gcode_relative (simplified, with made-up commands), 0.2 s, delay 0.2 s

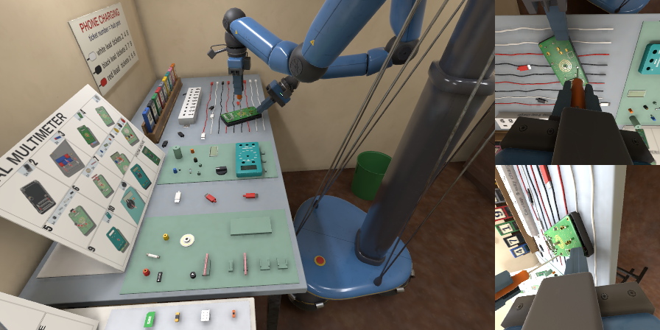R 450 -114 31, 68 34 -66, -59 -29 -75, 0. L 512 -49 137, 1 0 -100, -22 98 0, 23. Base. Camera 153 751 509, 30 -70 -65, -93 -36 -4

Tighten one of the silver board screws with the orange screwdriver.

T1 G91 G1 X0.0 Y0.0 Z0.0 A0.0 B0.0 C0.0 S0.5
T2 G91 G1 X-0.1 Y0.1 Z0.3 A0.1 B0.4 C24.6 S0.0
